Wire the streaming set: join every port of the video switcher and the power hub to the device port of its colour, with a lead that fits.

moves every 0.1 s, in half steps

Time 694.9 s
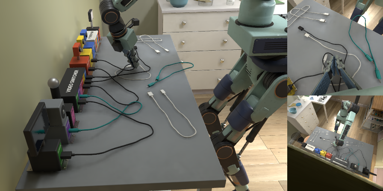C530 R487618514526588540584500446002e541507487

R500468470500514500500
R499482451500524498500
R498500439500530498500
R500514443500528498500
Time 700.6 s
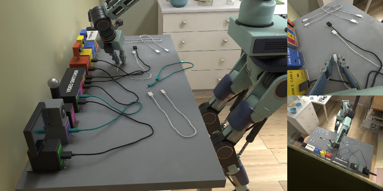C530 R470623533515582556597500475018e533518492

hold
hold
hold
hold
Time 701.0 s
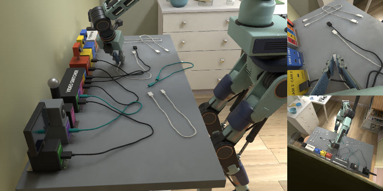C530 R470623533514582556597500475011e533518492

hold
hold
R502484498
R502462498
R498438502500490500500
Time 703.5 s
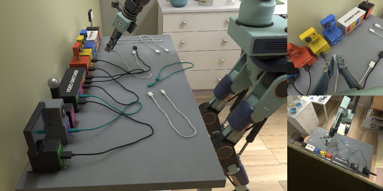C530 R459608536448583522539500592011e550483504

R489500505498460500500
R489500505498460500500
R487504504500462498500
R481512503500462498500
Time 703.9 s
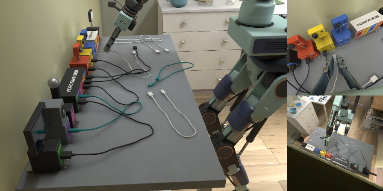C530 R456609537445583506510499599011e549481521

R473522502498466500500
R467532502498478502500
R464538499
R470528498
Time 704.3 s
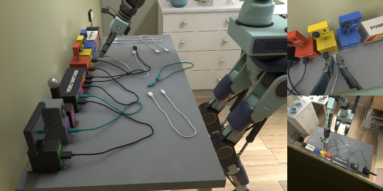C530 R449616537444583498497500600011e543487535

R482510502
hold
hold
hold
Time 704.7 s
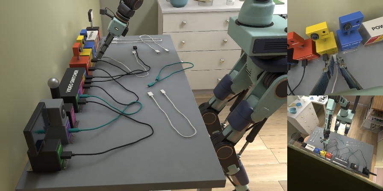C530 R448616537444583498497500600011e541489536

hold
hold
R494500499500500502500
R490500499497500504500e495504477
R488500498e494506483
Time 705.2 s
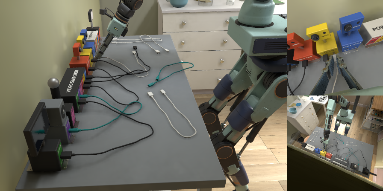C530 R447616537443582498497500600011e541489534

R488498498500500502500e496504501
R484496500e497506522
R478494499e498508532
R470492500e495512534
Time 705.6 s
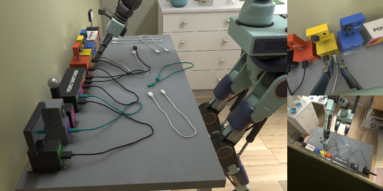C530 R446616537444583498497500600011e541490539

R462490499e494512527
R462490499e493510507
Re492506483
hold
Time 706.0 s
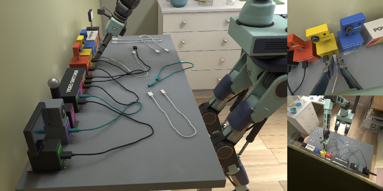C530 R446616537445584498497501600011e541492546

hold
hold
R474490500
R486490500
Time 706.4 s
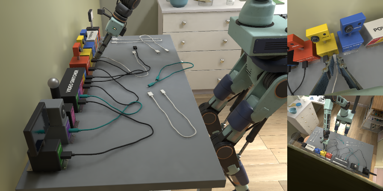C530 R446616537445583497497501600011e541491544

R500490500
R512490502
R518492502
R516492502
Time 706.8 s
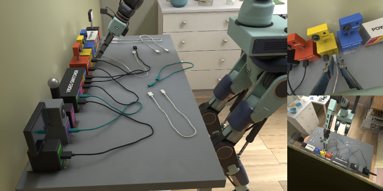C530 R448615537442581497497501600011e542488530

hold
hold
hold
hold
hold
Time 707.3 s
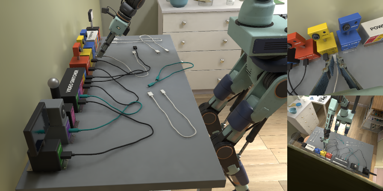C530 R449615537442582498497501600011e542488529

R494506497500498498500
R486508498
R484506502500500498500
R488500500
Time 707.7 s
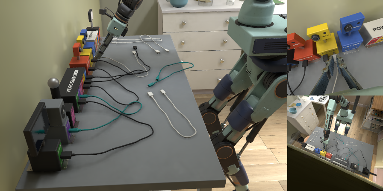C530 R446616537443582497496500600011e541490535

R492498501
hold
hold
hold
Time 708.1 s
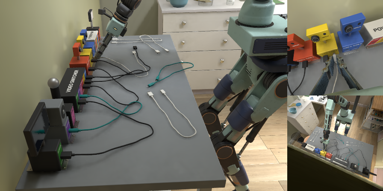C530 R446616537444583497496501600011e541490538

R494498501
hold
hold
R492498501
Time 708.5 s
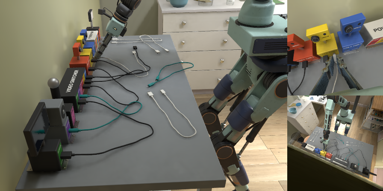C530 R446616537444583497496501600011e541490539

R490498501
R486498500
R482498500
R480498499
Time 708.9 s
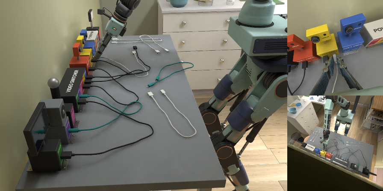C530 R446616537445583498496500600011e541491543

hold
hold
R482498500
hold
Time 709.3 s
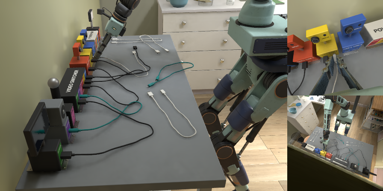C530 R445616537445583498496500600011e541491545

hold
hold
R478498499
R474498498
R474498498
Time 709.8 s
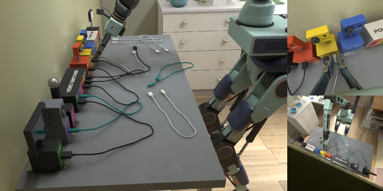C530 R445616537445584498497500600011e541492547

hold
hold
hold
hold
R488500498
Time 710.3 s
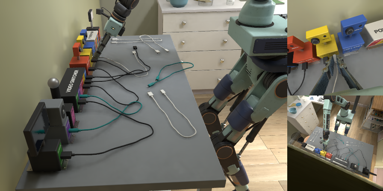C530 R444616537445584498497500600011e541493548

R500500500
R504498501
R504498499
hold
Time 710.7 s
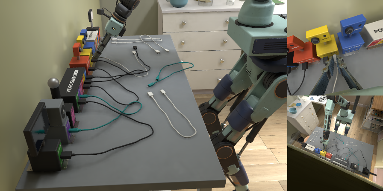C530 R445616537444582498497501600011e541491539

hold
hold
R502498500500498500510
R502498500500498500507
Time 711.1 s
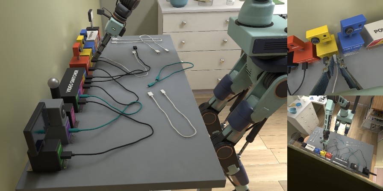C530 R445616537444583497496500600012e541491540

hold
hold
hold
hold
hold
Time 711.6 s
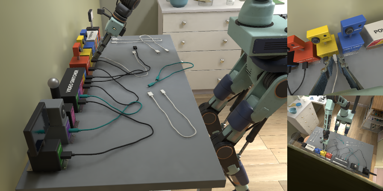C530 R445616537443582497496501600018e541491540

R506488499
R516470500500502500500
R531450506500508500500
R543446514500514500500
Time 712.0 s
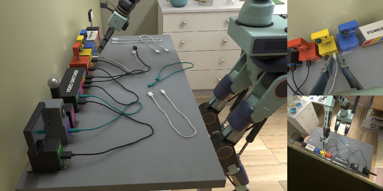C530 R450608538443582499500501600018e546485541

R542464520500524500500
R535486525500532498503
R528496528500536498500
R528500534502538500503
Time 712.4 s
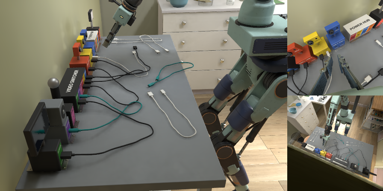C530 R457604544445583513524501597022e551479526

R526500532502538500500
R524500528502538500500
R526502532502538500500
R526502528500538500503
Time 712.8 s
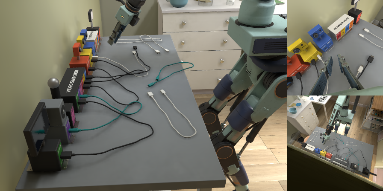C530 R463604550450582528550501587023e551480513

R526502530500538500500
R526502532502538498500e497504492
R524502530502536498500e494504497
R524502532500536500500e494506497
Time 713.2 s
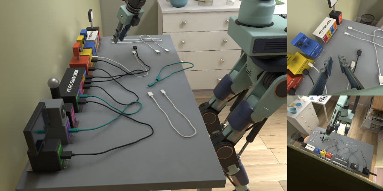C530 R468605556459582540570500572025e551480511

R526502530500538500500e494508497
R526502530502538500504e492508499
R524502530502536500500e490508501
R526502532500538500500e488510502
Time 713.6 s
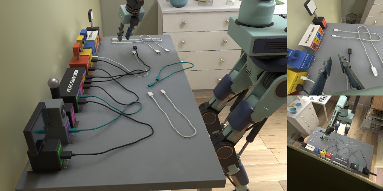C530 R474605564473582551589500546029e549482510

R528504532500538498500e487512504
R531508537500536498500
R538522544500530500500
R540532548502524500500
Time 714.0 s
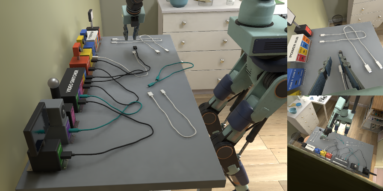C530 R482609573487582556597500522029e546485512

R533530539500514500500
R521524525
R510512514500500500500
hold
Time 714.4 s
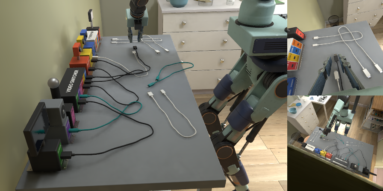C530 R486613577490582556598500518029e544488513

hold
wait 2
R500512502500502500497
R499526504
R497536506500502498500
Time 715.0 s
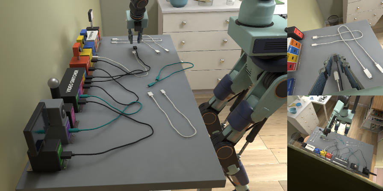C530 R486616578490582556598500517026e542490512

R497538506
R497534504
R500524502
R500512500
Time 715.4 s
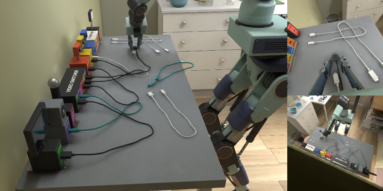C530 R485623579491582557599499517026e538496512

hold
hold
hold
R500504500498502500474
hold
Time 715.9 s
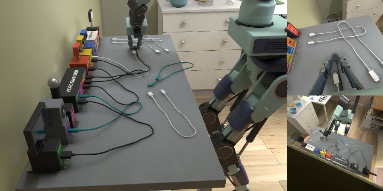C530 R485623579491582556599500516025e538496512

hold
hold
hold
hold
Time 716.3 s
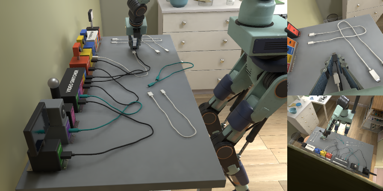C530 R485623579491582556599500516018e538496512

hold
hold
R504484501
R504460501500498498500
R498430498500496500500
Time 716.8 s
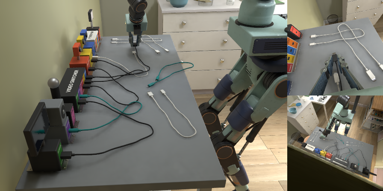C530 R485617579491582556598499517018e540493513

R493416493500492500500e546440518
R484432484500480500500
R477458479500468500500
R473482474500462500500
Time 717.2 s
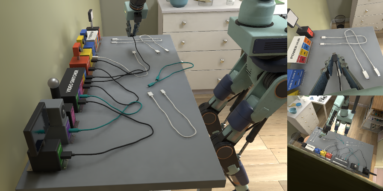C530 R481604575481582553594500534018e549482515

R473494474500460500500
R473500474500462500500
R473502474500462500500
R473500474500462500500
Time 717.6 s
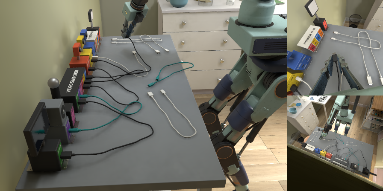C530 R475604569466582546580499560018e551480514

R475500474498462500500
R473500474498462500500
R473500474500462500500
R473500474500462500500
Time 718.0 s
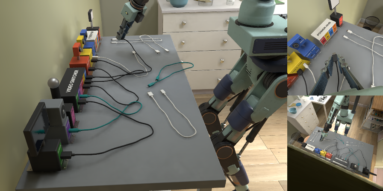C530 R470604563455583534559499581018e552478516

R473500476498462500500
R473500476498462500500
R473500474498462500500
R473500474500462500500
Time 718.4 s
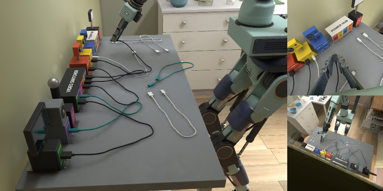C530 R464604558448583519533499594018e552477524

R473500476500462500500e500500559
R475502478498468500500e501502567
R478504481498472502500e500506571
R476506483498474502500e494512546
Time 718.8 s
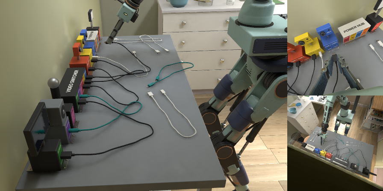C530 R458605553444583506510500599018e552478538

R468526483498474500500e476528527
R462546481500476498500e461544523
R461552491500486500500e461546523
R468544498e466542513
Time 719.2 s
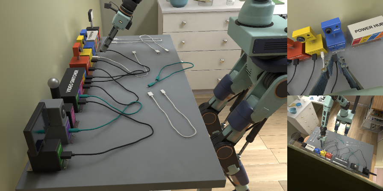C530 R451614550445583498496501600018e545486543

R476526499
R484508500
hold
hold
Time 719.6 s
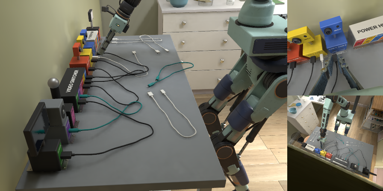C530 R448617550444583498497501600018e542490543

hold
R500500502
hold
hold
hold
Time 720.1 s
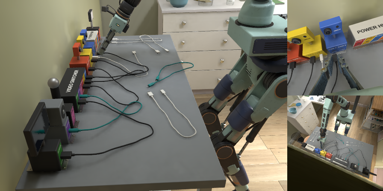C530 R448616550444583498497501600018e542490542

R494498501502498502500
R488496502502496502500
R488498502500498502500
R490500499
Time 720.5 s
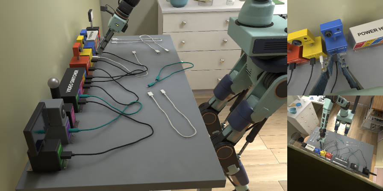C530 R446616551443582497495500600018e541491543

R488500500
R484498502
R478498501
R472496500
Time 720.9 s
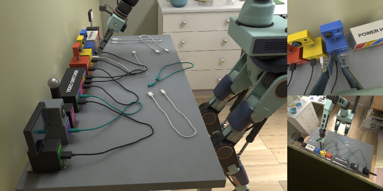C530 R445616551444583497495500600018e540492539

R466494499
R462494499
R462494499
hold
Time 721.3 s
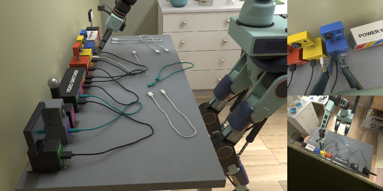C530 R445616550446584497495500600018e539493534

hold
hold
R466494499
hold
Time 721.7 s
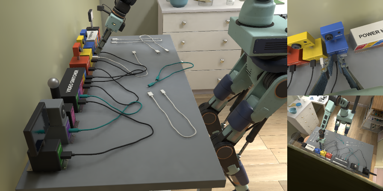C530 R444616550446584497495500600018e538493534

hold
hold
R484494500
R498494502e514486546
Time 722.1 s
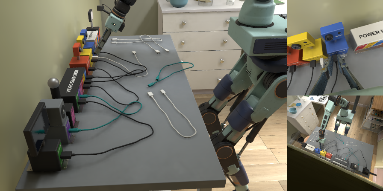C530 R444616550445584497495500600018e539492535

R502494500e512488542
R504492503e509494523
Re507496509
hold
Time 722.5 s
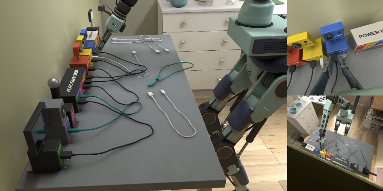C530 R444616550444582497495500600018e540492540

hold
R502492500500500500510
R500492502500500500506
hold
